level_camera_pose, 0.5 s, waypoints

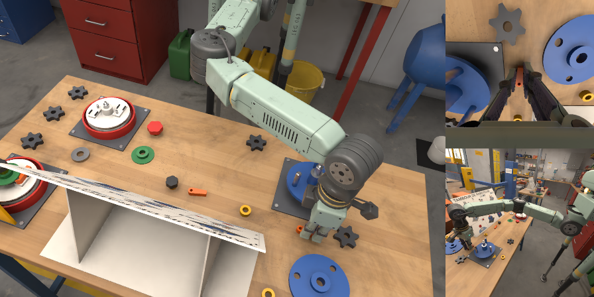R 229 655 315, 0 100 0, -30 0 -95, 12. Camera 680, 4 78 63, 100 -5 0
R557664329500600500470500405012

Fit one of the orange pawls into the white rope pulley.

R554651329502599484460487409000
